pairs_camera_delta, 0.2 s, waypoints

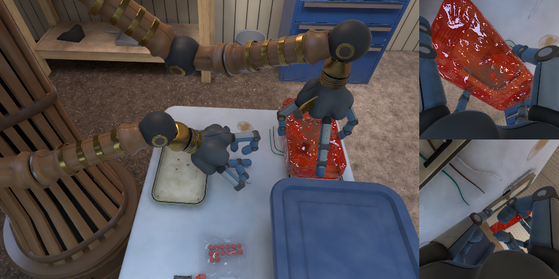R 104 62 790, 78 30 55, 61 -58 -54, 15, tips 0 -1 179, 34 0 132, 0 34 132, -34 0 132. L 283 -20 790, 1 63 78, -100 -6 7, 139, tips 0 79 179, 140 0 163, 1 -79 179, -139 -1 163. Camera 707, -2 -64 -77

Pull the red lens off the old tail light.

R: position x=-28 y=+5 z=-22 rotation rx=-0.2 ry=-1.4 rz=+1.2 grip=-1 thumb thumb_x=+0 thumb_y=+0 thumb_z=+0 index index_x=+0 index_y=+0 index_z=+0 middle middle_x=+0 middle_y=+0 middle_z=+0 ring ring_x=+0 ring_y=+0 ring_z=+0 | L: position x=-28 y=+1 z=-2 rotation rx=-0.5 ry=-0.6 rz=+0.0 grip=-15 thumb thumb_x=+0 thumb_y=-23 thumb_z=-2 index index_x=-8 index_y=-1 index_z=+6 middle middle_x=+1 middle_y=+38 middle_z=-6 ring ring_x=+8 ring_y=+0 ring_z=+6
